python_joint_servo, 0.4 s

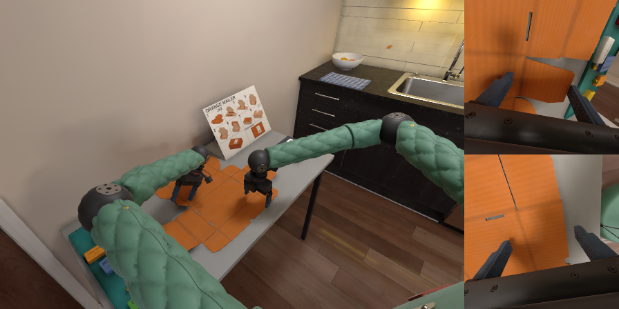R joints 83 31 -99 104 79 -78 -38, 732 -29 41, 2 1 -100, -92 -38 -2, 103. L joints 90 27 -113 75 -97 103 -110, 874 264 44, -23 56 -79, -30 73 61, 90. Torso joints 670. Base. Camera 130 330 816, 73 -31 -61, -41 -91 -4
right.servo_j([1.448, 0.541, -1.727, 1.809, 1.385, -1.367, -0.666])
right.gripper.move(0.103)
left.servo_j([1.566, 0.475, -1.970, 1.306, -1.697, 1.791, -1.915])
left.gripper.move(0.090)
torso.move(0.670)
base.move(0.000, 0.000, 0.000)

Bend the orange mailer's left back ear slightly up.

right.servo_j([1.417, 0.525, -1.738, 1.787, 1.353, -1.347, -0.661])
right.gripper.move(0.100)
left.servo_j([1.578, 0.625, -1.873, 1.469, -1.664, 1.638, -1.898])
left.gripper.move(0.104)
base.move(0.000, 0.000, -0.001)
